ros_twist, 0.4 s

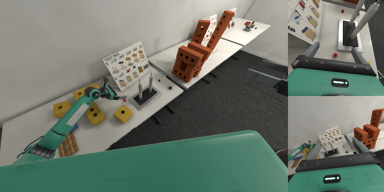R 342 -428 480, 90 42 -15, 41 -91 -8, 110. L 608 105 112, 43 -68 -59, -85 -53 0, 110. Base. Camera 125 -11 684, 59 -8 -80, -13 -99 0

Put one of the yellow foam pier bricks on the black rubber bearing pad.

right_twist: {linear: {x: 0.000, y: 0.001, z: 0.000}, angular: {x: 0.00, y: 0.00, z: 0.00}}
right_gripper: {position: 0.110}
left_twist: {linear: {x: 0.036, y: 0.230, z: 0.011}, angular: {x: -0.02, y: -0.02, z: -0.09}}
left_gripper: {position: 0.110}
cmd_vel: {linear: {x: 0.000, y: 0.000}, angular: {z: 0.000}}
